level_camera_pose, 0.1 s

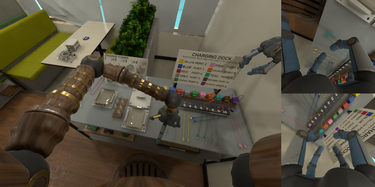R 626 434 498, -15 98 15, 18 -13 98, 56, tips 0 -38 179, 38 0 179, 0 38 179, -38 0 179. L 179 738 280, 8 100 -4, -86 9 51, 24, tips 0 22 163, 144 0 160, 0 -22 163, -146 0 158. Base. Head 0 54. Camera 883, 0 81 59, 100 0 0
R656609375485598515518487598056t500500500i500500500m500500500r500500500 L545685320508600496414509551024t500500500i500500500m500500500r500500500 B500500500 E500500

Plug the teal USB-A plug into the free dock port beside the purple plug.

R643597375478596516508486599057i501500500 L541690319500600499416501555024i503500498m500500501
